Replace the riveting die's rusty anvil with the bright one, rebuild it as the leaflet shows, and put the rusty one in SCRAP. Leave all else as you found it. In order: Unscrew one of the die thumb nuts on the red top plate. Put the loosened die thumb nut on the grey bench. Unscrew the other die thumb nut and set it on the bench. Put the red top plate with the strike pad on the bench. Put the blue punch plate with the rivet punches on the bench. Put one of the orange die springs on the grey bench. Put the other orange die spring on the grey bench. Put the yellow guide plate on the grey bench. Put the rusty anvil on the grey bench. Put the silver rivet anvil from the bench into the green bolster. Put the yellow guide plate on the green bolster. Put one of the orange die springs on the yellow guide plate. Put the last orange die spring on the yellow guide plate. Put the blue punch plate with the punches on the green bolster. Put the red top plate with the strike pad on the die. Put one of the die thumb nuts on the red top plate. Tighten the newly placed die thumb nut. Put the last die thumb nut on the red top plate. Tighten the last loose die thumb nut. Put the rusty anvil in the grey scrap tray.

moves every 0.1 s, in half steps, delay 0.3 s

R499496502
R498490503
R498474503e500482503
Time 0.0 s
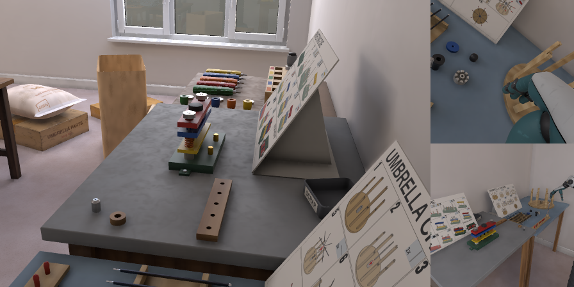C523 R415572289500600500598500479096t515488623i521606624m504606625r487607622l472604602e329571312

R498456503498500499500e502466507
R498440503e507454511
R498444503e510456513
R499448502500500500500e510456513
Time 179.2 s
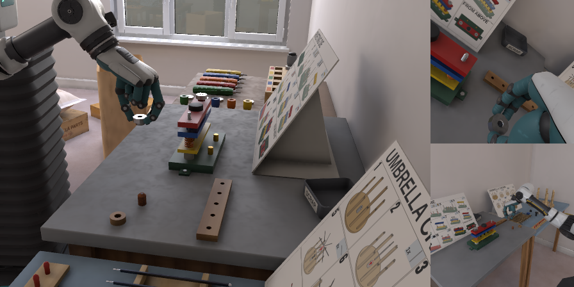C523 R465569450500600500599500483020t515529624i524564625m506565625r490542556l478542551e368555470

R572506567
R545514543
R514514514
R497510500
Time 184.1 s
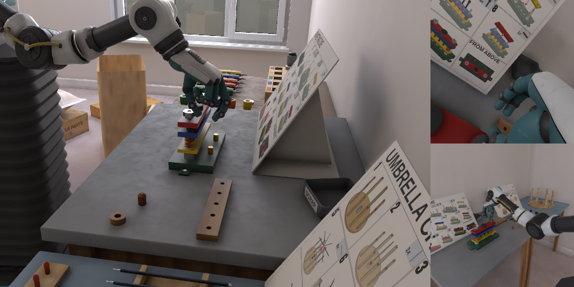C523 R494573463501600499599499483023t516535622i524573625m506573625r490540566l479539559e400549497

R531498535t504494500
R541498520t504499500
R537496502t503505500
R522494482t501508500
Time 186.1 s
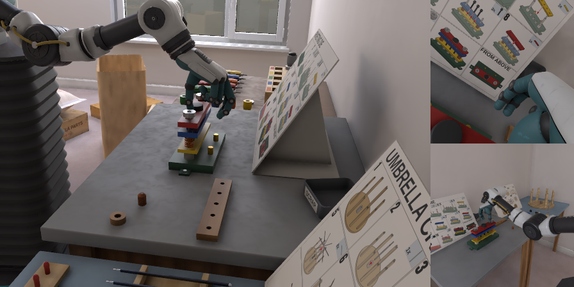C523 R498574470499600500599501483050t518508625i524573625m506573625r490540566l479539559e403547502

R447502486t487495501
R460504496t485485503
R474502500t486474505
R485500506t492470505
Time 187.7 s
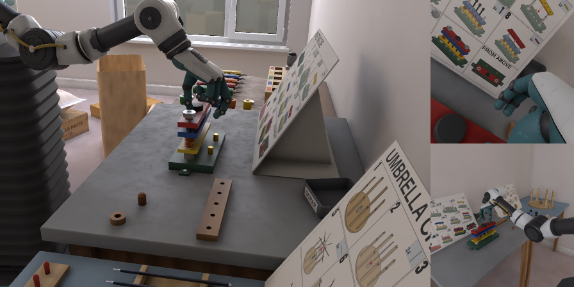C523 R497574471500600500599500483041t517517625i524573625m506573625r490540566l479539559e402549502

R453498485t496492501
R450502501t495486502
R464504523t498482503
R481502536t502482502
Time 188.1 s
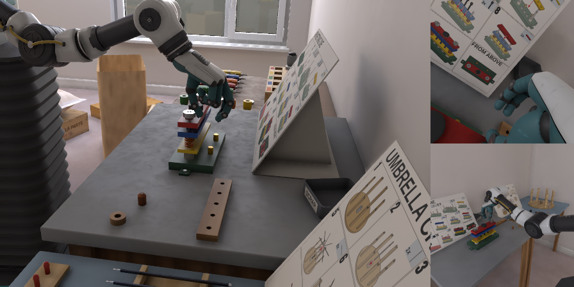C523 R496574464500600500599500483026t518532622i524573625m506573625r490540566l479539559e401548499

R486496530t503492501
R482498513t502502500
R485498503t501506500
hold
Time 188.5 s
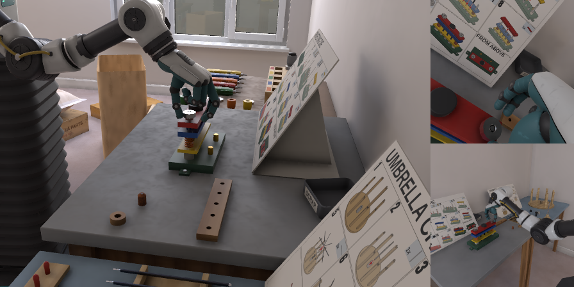C523 R489574466500600500599500483041t513517625i524573625m506573625r490540566l479539559e396555497

hold
hold
R524494514
R549494522
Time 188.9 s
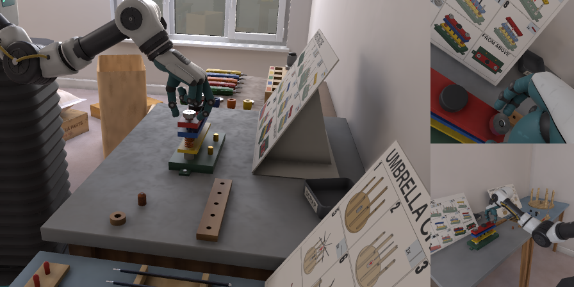C523 R487575468500600500599500483039t515519625i524573625m506573625r490540566l479539559e394557496

R555496518
R544496502
R525496482t499507499
R505496468t499506499
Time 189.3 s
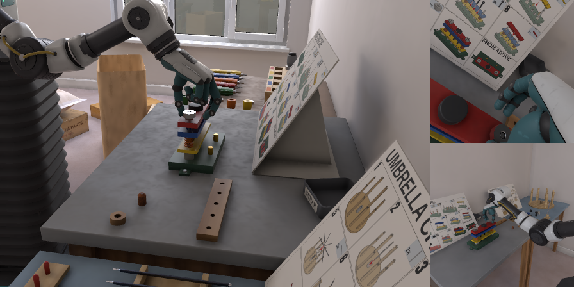C523 R492575470500600500599500483042t514516625i524573625m506573625r490540566l479539559e398553500

R480496464t498503499
R462496467
R451498481t494495500
R450502501t494489502
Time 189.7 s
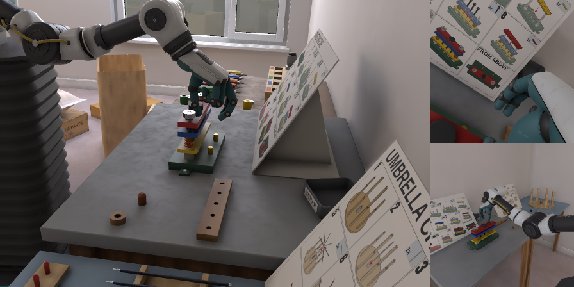C523 R499575468500600500599500483036t518522624i524573625m506573625r490540566l479539559e404546501

R464504523t497484503
R483502535502492501500t501484503
R492498529502456501500t503490501
R489498514500418500500t503495500
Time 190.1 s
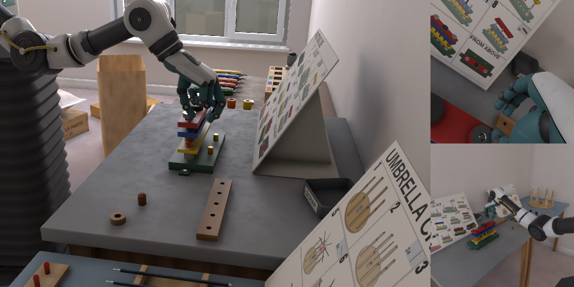C523 R491574463501600499599499483027t512531622i524573625m506573625r490540566l479539559e397552496

R486496502500404500500t502502500
R486494499501404498500m500499500
R489492501501430498500t501514500i500489500m500488500
R493492505501466498500t501513500
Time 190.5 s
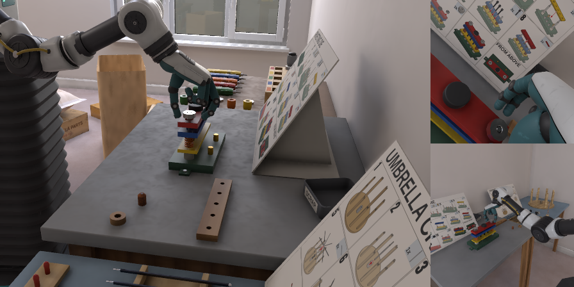C523 R489575468499600499600501503043t513515625i524573625m506573625r490540566l479539559e396552493

Rt500512500i500490500m500495500
Rt500505500
Rt501507498i499498499m500495498
R496496502t502517494i498494497m499489496r500500497l500501498
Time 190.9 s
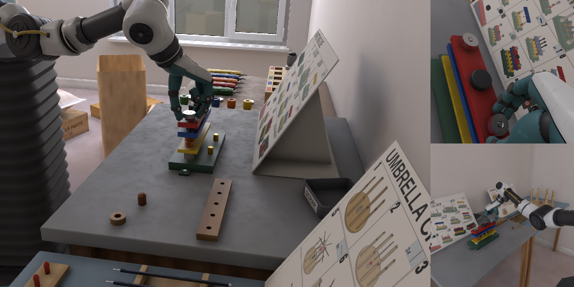C523 R487575468500600500582500557028t515523625i524567625m506566625r490540566l479539559e401540490

Rt502521493i498491497m499487495l501500497
Rt502520493r500500497l501500497
Rt502521493i499490497m500487495r500500497l501500498
Ri499491497r500500497l500500498
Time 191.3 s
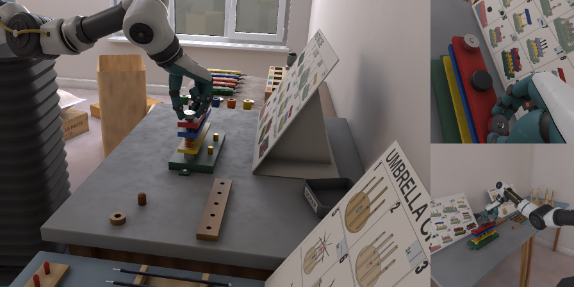C523 R487575468500600500581500558020t515528624i523562625m506564625r490540565l479539559e401540490

Rr500500497l500500498
hold
Rr500501497l500501498
hold
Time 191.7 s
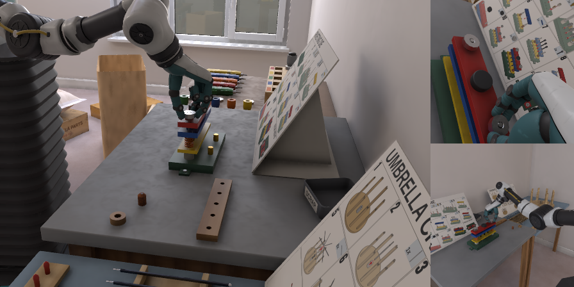C523 R487575468500600500581500558018t515529624i524561625m506563625r490540562l479539556e401540490

hold
R494494501t501521493r499501498l500501499
hold
hold
R494496501499532502500t502525491i498489496m499485494r500502499l500501499
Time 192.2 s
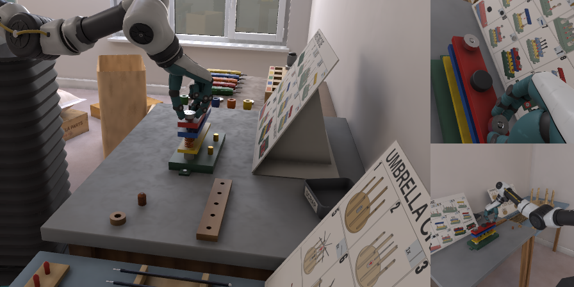C523 R487575468500600500581500558018t515529624i524561625m507563626r490541557l479540552e401540490

R494496501499566502500t502529488i498487495m499483492
R494496501500582500500
R496496502500584500500m499482492
R496496502500586500500t502528489
R496496502500586500500
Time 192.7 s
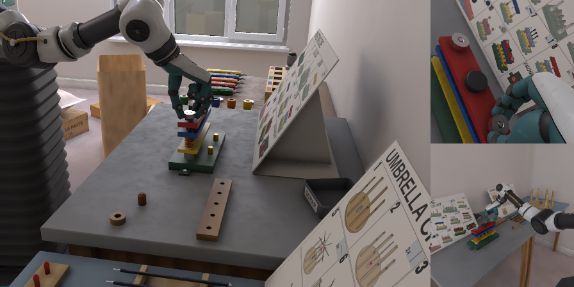C523 R487575468500600500592500539018t515530624i524561625m507564626r490543556l478542551e397547490

R496496502499586502500t502526490m498482492
R494496501499584502500t502525491i497488496m498483493
R494496501499584502500t502524491
R494496501499586502500i498488496m500484493
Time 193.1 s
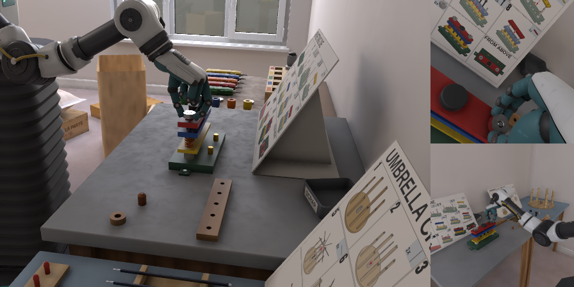C523 R487575468501600501598500479018t515530624i524561625m507564626r490543556l478542551e393557496

R493496502499586502500t500523492
R493494502499582502500
R495494503499554502500
R495494503499522502500
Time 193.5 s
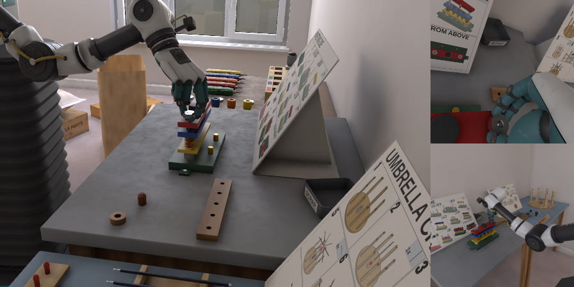C523 R487575468501600501569500427018t517530624i524562625m506563626r490543556l478542551e399557508

R493494502499506502500t499523492i498489496m499485493
hold
hold
R496496502500500500500
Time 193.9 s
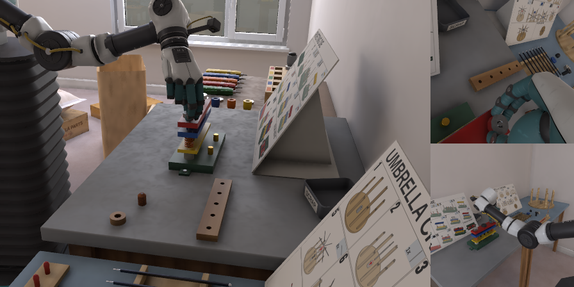C523 R487575468501600500536500407018t516529624i524562625m507563626r490543556l478542551e404552514

hold
hold
hold
Rt499521493i498491497m499487495
Rt499510498i499496499m500494498
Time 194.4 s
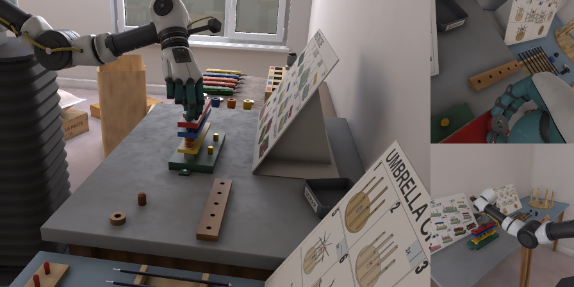C523 R487575468501600500535499406018t516529624i525561625m507563626r490543556l478542551e404552514

Rt500499500i500501500m500501500
Rt500498500i500503500m500502500
Rt500496500i500504500m500504500
R498496503t499491500i500510500m500510500r500499502l500499501
Rt499493500i499510500m500508499r500498506l501498505
Rt499496500i499506500r500499504l500499504
Rm499500500r500497504l501498504
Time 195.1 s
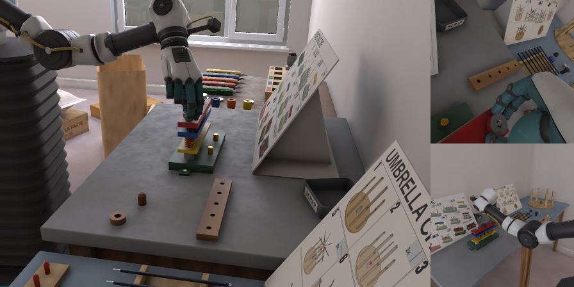C523 R487575468501600500535499406026t516525625i525566625m507567626r490543556l478542551e404552514

Rr500498504l501498503
R498496503500498500500t500501500l501499503
R498496503500470500500
R496496502502432501500r500500502l500500501
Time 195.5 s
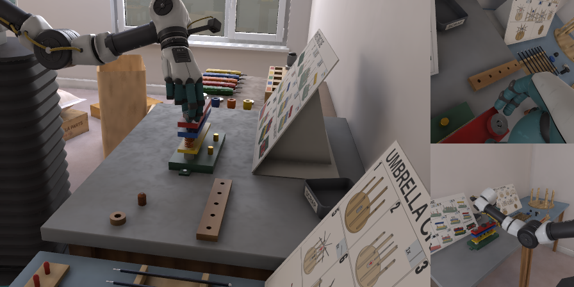C523 R487575468500600500535500406039t515520625i524574625m506574625r490540562l479539556e404551514

R494496501500408500500l500500501
R494494501500398500500r500501501
R496496502500398500500r500501501
R498494503501398498500
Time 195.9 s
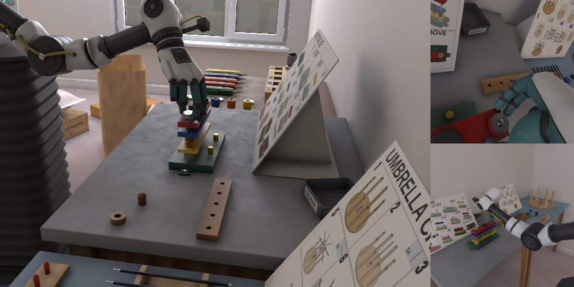C523 R487575468500600500555500416038t515520625i524574625m506573626r490539565l479539558e401555511

R499496504501398498500
R499494502501400498500
R499494502501406498500
R499494502501416498500
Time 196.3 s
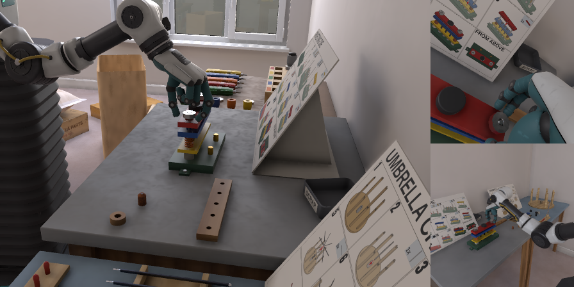C523 R486575468499600499599501484038t515520625i524574625m506573626r490540566l479539559e394557498

R498494503503428500500
R498492503503456500500
R496494502501484498500
R496496502
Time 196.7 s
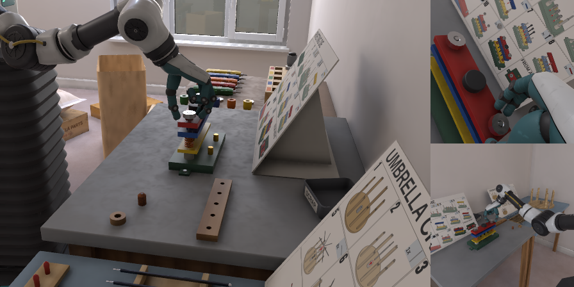C523 R487575468500600499588501547038t515520625i524574625m506573626r490540566l479539559e397547490

Rt500506500i500494500m500493500
Rt500512500i500488500m500487500
Rt500512500i500488500
Rt500505500i500495500
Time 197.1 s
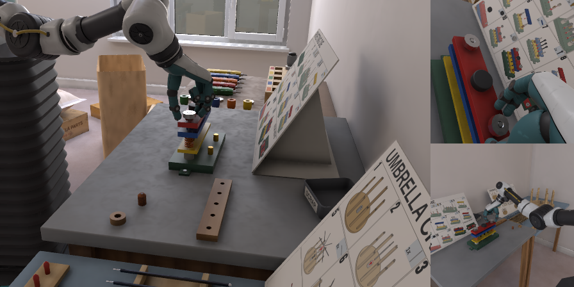C523 R487575468500600500581500558037t515521625i524573625m506573626r490540566l479539559e401540490

Rt500506498m500496498
Rt501518494i499494497m500491495r500500497l500501498
Rt502527490i498488496m500486493l501500497
Rt502528489i498488496m500485493r500500497l501501497
Rt502529488i498487496m499484493r500500497l501501498
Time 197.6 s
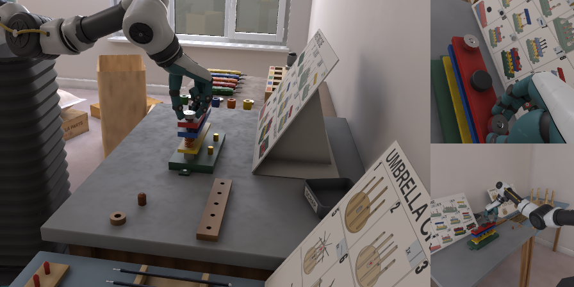C523 R487574468500600500581500558021t515527625i524564626m506564627r490540566l479539559e401540490

Rt501522492i498491497m499488495r500500497l500500498
Rt501521493i498492497r500500497l500500498
R498494503500506500500r500500497l500500498
R496494502499532502500l500501498
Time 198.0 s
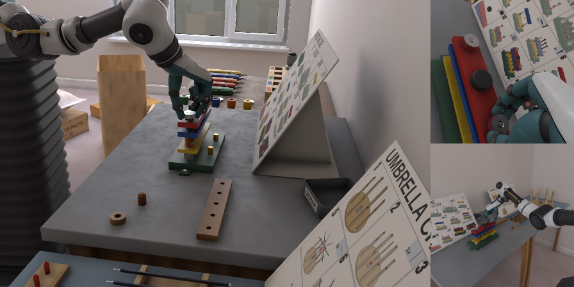C523 R487575468500600500582500558018t516530624i524562625m507563626r490540562l479540556e401540490

R496494502499562502500t501521493r500501497l500501498
R496496502498578499500
R496496502498582499500t501522492i499490497m499487494l500501499
R496496502500584500500t502525491i499489497m499485494r499501499l500501499
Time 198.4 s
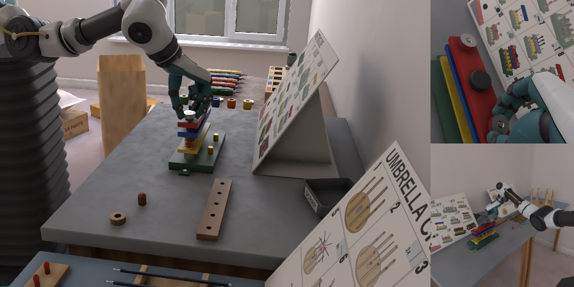C523 R487575468500600500587500550019t516529624i523563625m506564626r490540559l479540553e399544490

R497496500500584500500t503528489i498487496m499483493
R497496500500584500500t503529488m500483492r499502499
R496494502499584502500t502522492i498490497m500486494
R496494502499586502500t502521493
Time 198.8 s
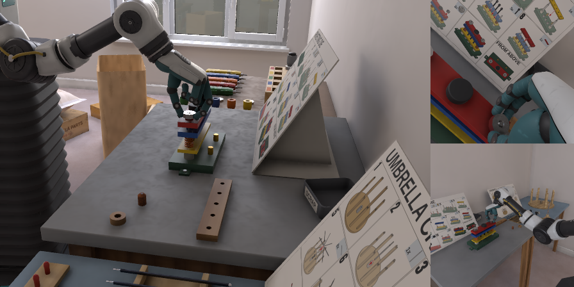C523 R487575468500600500600500495018t515530624i524563625m506564626r490541557l478541551e393556494

R496496502499584502500t502524491i498488496m499484493
R494496501499584502500t502526490m499483493
R494494501499580502500t502527489i498487495m499483492
R494494501499554502500
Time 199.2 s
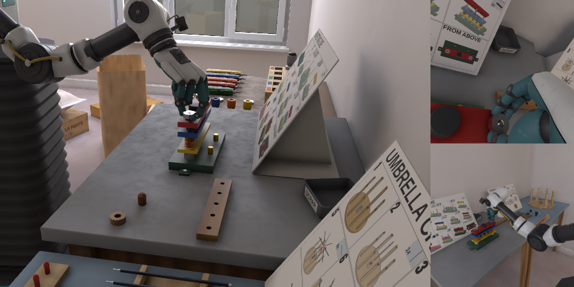C523 R487575468501600501578500438018t516530624i524563625m506564626r490543556l478542551e397558505

R493494502499522502500t502526490
Rt503527490
hold
R496494502500500500500
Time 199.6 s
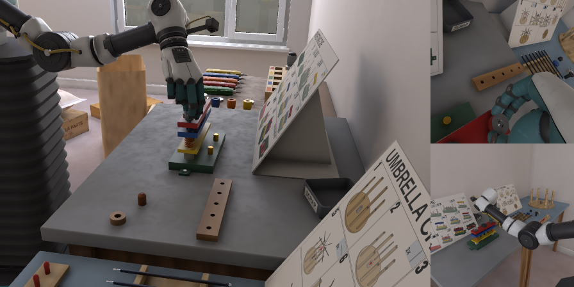C523 R487575468501600500537500407018t515530624i525562625m506564626r490543556l478542551e404552514

hold
hold
hold
R498496503500500500500
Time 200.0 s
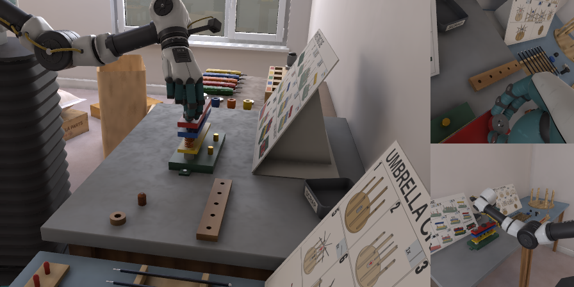C523 R487575468501600499535499406018t515530624i525562625m506564626r490543556l478542551e404552514

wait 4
R498496503500500500500
hold
Rt505527489i497488496
hold
Rt503517495i498493498m500489496
Rt500503499i500499499m500498499
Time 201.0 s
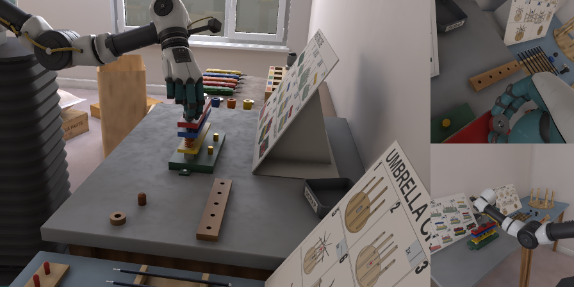C523 R487575468502600499534498406018t515530624i525562625m506564626r490543556l478542551e404552514

Rt500498500i501501500m500502500
Rt500496500i501503500m500503500
Rt500492500i500507500m500507500r500499501l500499501
Rt500491500i499510500m500508499r500499502
Rt500494500i499507500m500505499r500498506l501498505
Rt501498500r500499504l501499504
R497496500500484503500
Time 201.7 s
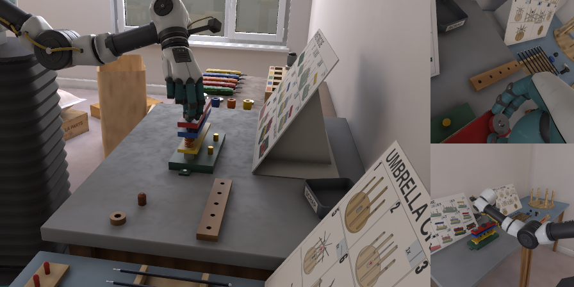C523 R487575468502600499534499406024t514527624i525565625m506568626r490543556l478542551e404552514

R496494499502448504500m500499500r500500502l501499503
R493494499502418501500
R493494499500404500500r500500502
R494496501500398500500r500500502l500500502
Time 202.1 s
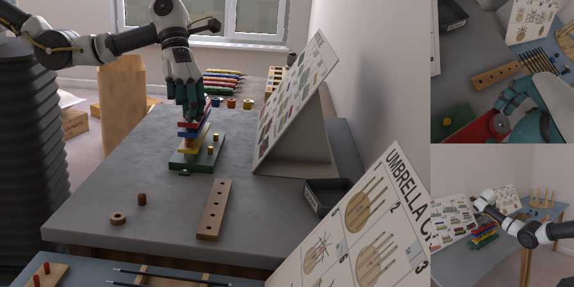C523 R488575468501600499538499407039t515520624i524573625m506574625r490541561l478540555e404552514

R498494503501398498500r500500502
R498494503501400498500r500500502
R499494502501398498500
R499494502501402498500
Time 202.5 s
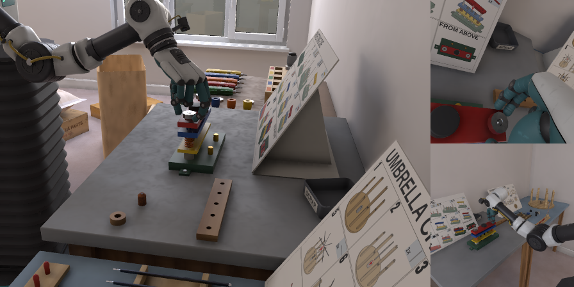C523 R487575468499600500581501442038t515520624i524574625m506573625r490541563l479539558e396558503

R499494502501410498500
R498494503503420500500
R498494503503442500500
R498494503501472498500
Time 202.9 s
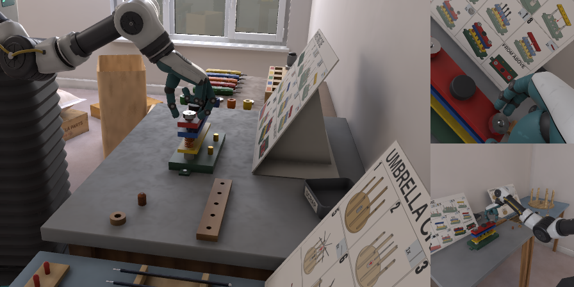C523 R487575468499600499598501519038t515520624i524574625m506573625r490541566l479539559e395552492

hold
hold
R496496502500500500500t500511500i500489500m500489500
hold
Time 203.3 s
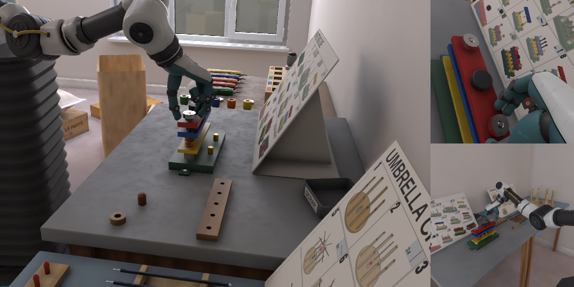C523 R487575468500600500582500558038t515520624i524574625m506573625r490541566l479539559e401540490

Rt500511500i500489500m500490500
Rt500505499i499500500m500498499
Rt501515495i499496498m499494496r500500497l500501498
Rt503524490i498492496m499490494l501500497
